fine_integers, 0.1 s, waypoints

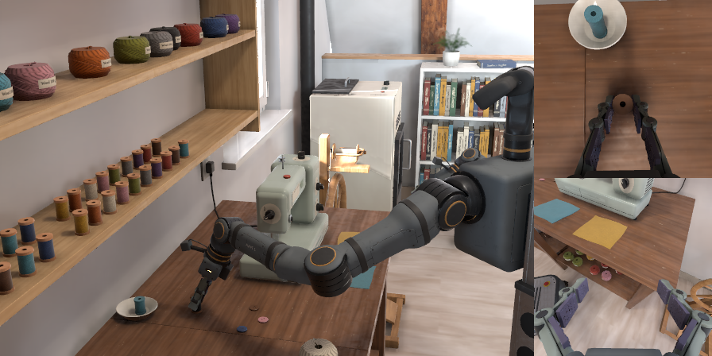R 633 -245 88, 27 75 -60, 95 -30 6, 106. L 499 645 40, 30 31 -90, 71 -71 0, 28. Camera -957 1240 889, 83 -46 -31, -50 -87 -3
63291,-24465,8815,-19436,-14779,-10287,10593,49949,64523,4021,-26853,-11072,-6097,2814

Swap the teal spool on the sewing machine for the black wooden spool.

63268,-24530,8918,-19428,-14781,-10306,10600,50099,64125,6977,-26850,-11075,-6129,0
